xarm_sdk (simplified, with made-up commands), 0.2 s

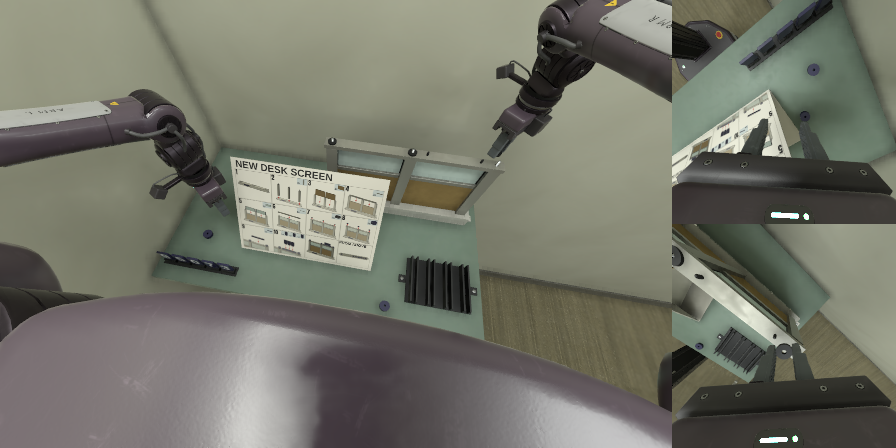R 640 -285 315, -1 0 -100, 72 -69 -1, 22. L 431 397 183, -1 0 -100, 62 78 -1, 45. Base. Camera 121 14 772, 47 9 -88, 19 -98 0
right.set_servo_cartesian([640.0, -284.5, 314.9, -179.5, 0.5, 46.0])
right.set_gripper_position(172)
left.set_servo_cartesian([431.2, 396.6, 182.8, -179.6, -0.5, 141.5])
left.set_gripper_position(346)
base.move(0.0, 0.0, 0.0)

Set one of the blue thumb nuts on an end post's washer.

right.set_servo_cartesian([652.7, -292.5, 315.4, -180.1, 0.4, 45.1])
right.set_gripper_position(0)
left.set_servo_cartesian([423.1, 437.7, 141.3, -179.9, -0.2, 144.5])
base.move(0.1, -0.1, 0.0)
